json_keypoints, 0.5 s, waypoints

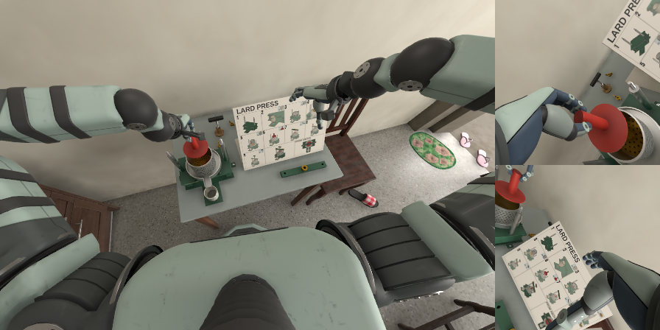R 449 -235 349, 0 0 -100, 91 41 0, 81, tips 13 -25 94, 17 104 95, 4 104 96, -10 104 93. L 473 137 276, 2 1 -100, -100 4 -2, 16, tips 12 -24 105, 20 -52 106, 6 -54 105, -8 -36 47. Base. Head -8 64. Camera 115 -9 739, 43 -6 -90, -14 -99 0
{"right": {"points": [448.6, -235.5, 469.0, 403.1, -255.5, 348.8, 494.9, -214.4, 349.2], "thumb": [13.1, -25.2, 94.2], "index": [17.3, 104.0, 94.7], "middle": [3.5, 103.7, 96.0], "ring": [-10.4, 104.5, 92.7]}, "left": {"points": [471.3, 136.4, 395.8, 455.2, 138.1, 275.5, 491.3, 136.7, 276.1], "thumb": [11.7, -24.0, 104.6], "index": [20.5, -51.6, 105.8], "middle": [5.6, -53.7, 105.3], "ring": [-8.3, -36.1, 47.1]}, "base": [0.0, 0.0, 0.000], "head": [-0.140, 1.118]}

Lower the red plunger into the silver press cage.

{"right": {"points": [449.3, -235.7, 468.5, 403.7, -255.8, 348.3, 495.5, -214.7, 348.7], "thumb": [13.1, -25.1, 94.2], "ring": [-10.3, 104.5, 92.7]}, "left": {"points": [458.6, 131.4, 373.9, 450.1, 132.9, 253.7, 471.0, 132.1, 254.1], "thumb": [14.2, -44.8, 97.5], "index": [18.0, -39.7, 101.8], "middle": [5.1, -43.7, 101.3], "ring": [-8.3, -36.2, 47.0]}, "head": [-0.140, 1.117]}
